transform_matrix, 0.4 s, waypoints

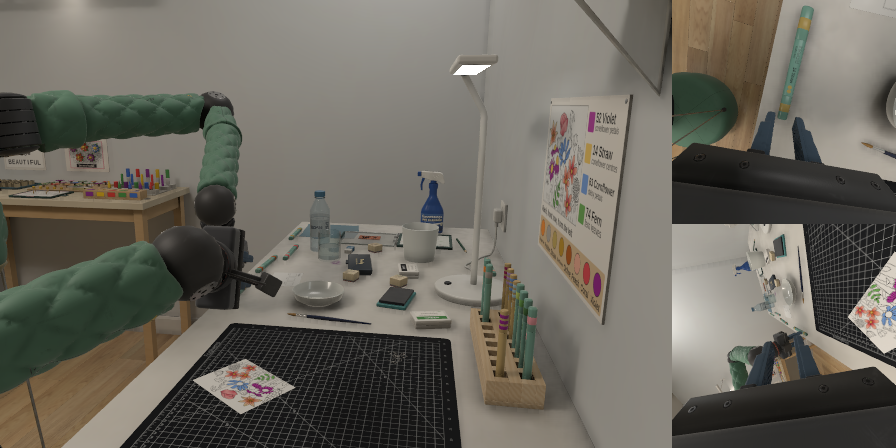R 711 -5 202, -2 94 -35, 1 -35 -94, 28. L 543 314 42, -1 17 -98, 100 6 0, 26. Base. Camera 997 -750 457, -18 96 -22, 98 19 0
right matrix: 1.000 0.005 -0.016 0.711 0.017 -0.345 0.938 -0.005 0.000 -0.939 -0.345 0.202; gripper: 0.028
left matrix: -0.056 0.998 -0.007 0.543 0.983 0.056 0.174 0.314 0.174 0.003 -0.985 0.042; gripper: 0.026
base: 0.000 0.000 0.000

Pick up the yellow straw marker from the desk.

right matrix: 1.000 0.006 -0.018 0.711 0.019 -0.344 0.939 -0.005 0.000 -0.939 -0.344 0.202
left matrix: -0.058 0.998 -0.006 0.541 0.983 0.058 0.175 0.315 0.175 0.004 -0.985 0.015
